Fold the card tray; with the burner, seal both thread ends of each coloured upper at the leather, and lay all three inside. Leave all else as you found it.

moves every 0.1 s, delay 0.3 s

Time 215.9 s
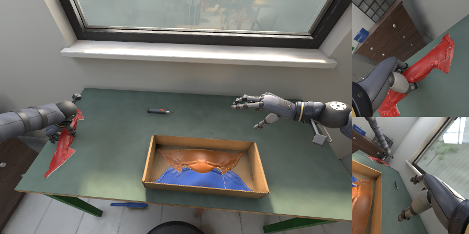C550 R563606342450582527428443539096t515488623i524606624m506606625r490540566l479539559e636563251 L375655356500600500600500491020t521473625i521442626m504435625r487435622l468416611e378567287 E500550

L514465497500506500500
L524468494500513500500
L535466491500519500500e490483487
L543462489500522500500
L550466487500522500500
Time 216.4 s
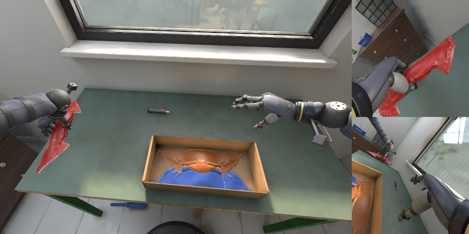C550 R563606342450582527428443539096t515488623i524606624m506606625r490540566l479539559e636563251 L379639355500600500599500485020t521473625i521442626m504435625r487435622l468416611e374561283 E500550

L554474486499521500500
L557486486499520500500
L561494486500518500500e509498516
L563499484500517499500e513500521
L563500484499518499500e517501525
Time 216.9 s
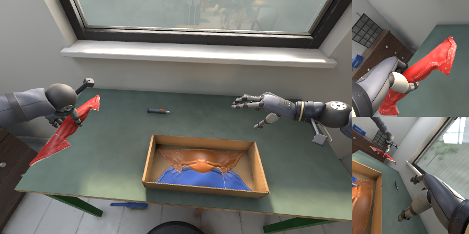C550 R563606342450582527428443539096t515488623i524606624m506606625r490540566l479539559e636563252 L403622349500600500586501449020t521473625i521442626m504435625r487435622l468416611e371554278 E500550

L563501484499518499500e521504528
L563500484500517500500e525506531
L563500484500517500500e530506533
L563500484500518500500e534506533
L563500484499518499500e538505532
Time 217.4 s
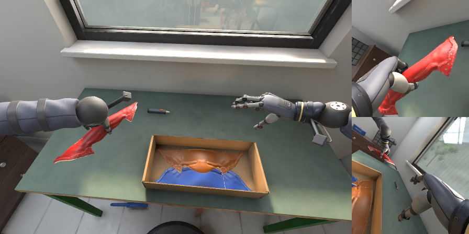C550 R563606342450582527428443539096t515488623i524606624m506606625r490540566l479539559e636563252 L437621340500600500565500424020t521473625i521442626m504435625r487434622l468416611e378555290 E500550

L563500484499518499500e542504531
L563500484500517500500e547506530
L563500484500517500500e550506527
L563500484500517499500e550504523
L563500484500518499500e551503519
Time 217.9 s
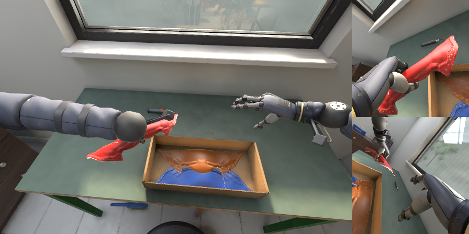C550 R563606342450582527428443539096t515488623i524606624m506606625r490540566l479539559e636563251 L470622331500600500537500407020t521473625i521442626m504435625r487434622l468416611e398558307 E500550

L562500484500518500500e552503515
L560500485500517500500e552504510
L553502486500515499500e544504506
L544507488500513499500e535505503
L532517492500508499500
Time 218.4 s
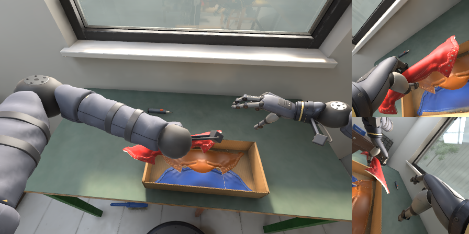C550 R563606342450582527428443539096t515488623i524606624m506606625r490540566l479539559e636564251 L504622322499600500506500400020t521473625i521442626m504435625r487434622l468416611e426560318 E500550

L524527494
L517533496
L512534497500500500500e516520495
L507531498e510515496
L503527498e506514496
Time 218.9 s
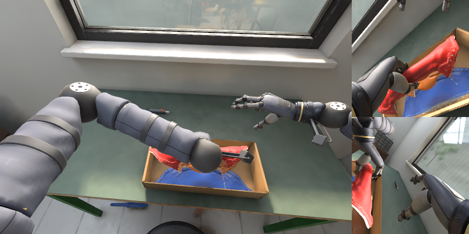C550 R563607342450582527428443539096t515488623i524606624m506606625r490540566l479539559e636563252 L523631317500600500490500400020t521473625i521442626m504435625r487434622l468416611e445566319 E500550

L500525500e502513496
L499522500
L499513500
hold
hold
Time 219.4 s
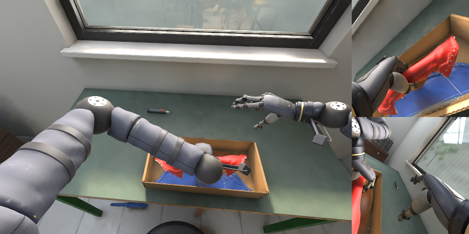C550 R563606342450582527428443539096t515488623i524606624m506606625r490540566l479539559e636564252 L526646316500600500490500400020t521473625i521442626m504435625r487434622l468416611e450575317 E500550

L500500500
hold
hold
hold
hold
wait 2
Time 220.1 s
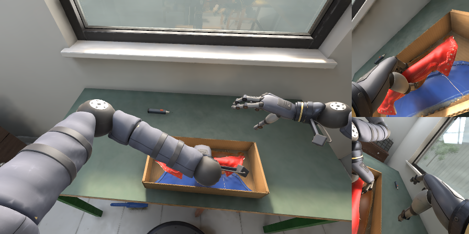C550 R563607342450582527428443539096t515488623i524606624m506606625r490540566l479539559e636563252 L526648316500600500490500400020t521473625i521442626m504435625r487434622l468416611e450577316 E500550

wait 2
Lt493503499i500487500m500495500r500495500l504510499
L500499500t492513499i500476499m499484500r500489500l505505499
L500498500t492523498i499469498m499475499r500481500l503492498
L500498500t495532497i499461495m500467497r501473499l500480496
L500498500t498535495i499466496m500462495r501468498l500481494
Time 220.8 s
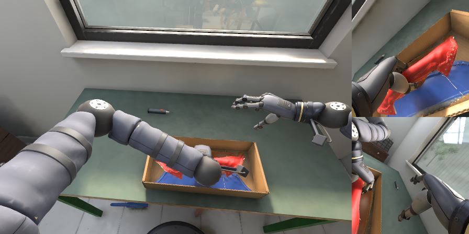C550 R563607342450582527428443539096t515488623i524606624m506606625r490540566l479539559e636563252 L526648316500600500490500400022t520474625i521440626m504434625r487433622l469419611e450577316 E500550

L500498500t500532491i500481497m501466493r500479499l500485493
L500497500t502517494i501499501m500490500r500492500
L499494500t503497502i501507503m500507504r500499501
L499485500t503488506m500512505
L500475500t502488505
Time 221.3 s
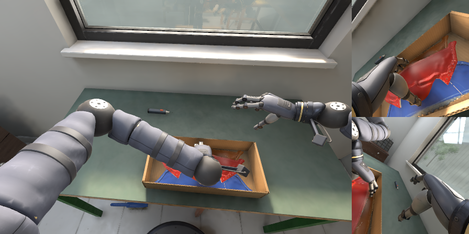C550 R563607342450582527428443539096t515488623i524606624m506606625r490540566l479539559e636563251 L526647316500600500490500400096t512519620i520387621m504385621r488394621l472403606e450576316 E500550

L501466499499501500500m500503501e497480506
L502462498497503499500t500498501e496476506
L506463494490509498500
L509468490482516496500i500499500
L507471492480520493500
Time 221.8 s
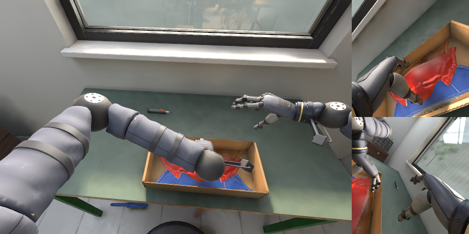C550 R563607342450582527428443539096t515488623i524606624m506606625r490540566l479539559e636563251 L526637316500600499490499401096t515513623i521395624m504393625r488393622l472398604e449571318 E500550

L503472497481521491500
L495472504483521488500
L487472512486521485500
L476475520492521481500
L467479525498519478500
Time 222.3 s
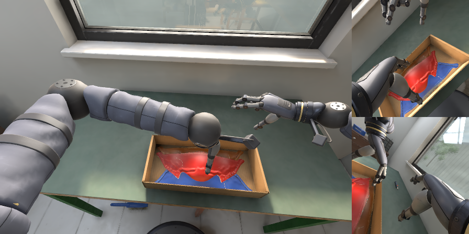C550 R563607342450582527428443539096t515488623i524606624m506606625r490540566l479539559e636563252 L529620311504596471462475411096t515513623i521394624m504394625r488393622l472398603e438563320 E500550

L456484528503516477500
L449488529507513478500
L443492529510510480500
L440496527513507482500
L438500523516504485500
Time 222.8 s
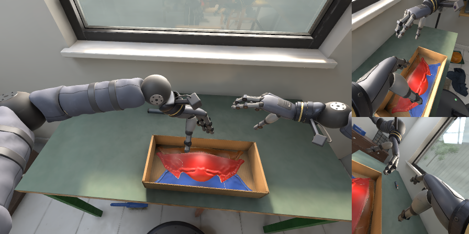C550 R563607342449582527428443539096t515488623i524606624m506606625r490540566l479539559e636563251 L516607321522587456426486434096t515512623i521394624m504394625r488393622l472398603e408568311 E500550

L437503519518501489500e459508452
L437504516519500491500e464503452
L437504513520499492500e470503452
L436504509520498495500e473498452
L436503504521497498500l500498499
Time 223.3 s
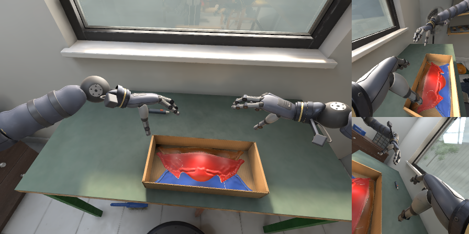C550 R563607342449582527428443539096t515488623i524606624m506606625r490540566l479539559e636563251 L486605336545586475421525445096t515512623i521394624m504394625r488393622l472398603e382575288 E500550

L439501502521496500500
L444501500519496501500
L455502500516497501500
L467502501511497501500
L482501501506498501500
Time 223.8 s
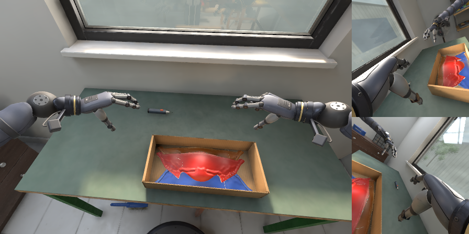C550 R563606342450582527428443539096t515488623i524606624m506606625r490540566l479539559e636563251 L452606342552585510426551455096t515512623i521394624m504394625r488393622l472396603e367573262 E500550

hold
hold
hold
hold
hold
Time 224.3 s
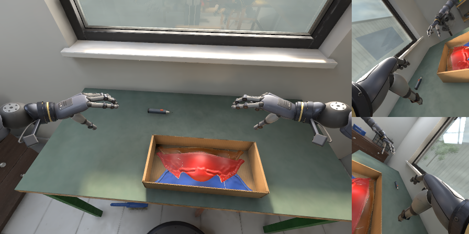C550 R563606342450582527428443539096t515488623i524606624m506606625r490540566l479539559e636563252 L437606343551582527428557462096t515512623i521394624m504394625r488393622l472396602e363569252 E500550

hold
hold
hold
hold
hold
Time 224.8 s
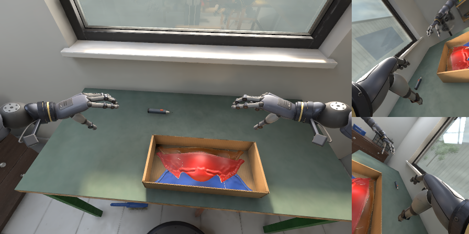C550 R563606342450582527428443539096t515488623i524606624m506606625r490540566l479539559e636563252 L437606343551582527427557462096t515512623i521394624m504394625r488393622l472396602e363569252 E500550

hold
hold
hold
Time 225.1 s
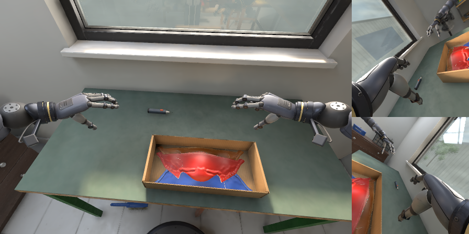C550 R563606342450582527428443539096t515488623i524606624m506606625r490540566l479539559e636563252 L437606343551582527427557462096t515512623i521394624m504394625r488393622l472396602e363569252 E500550

hold
hold
hold
hold
hold
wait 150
done
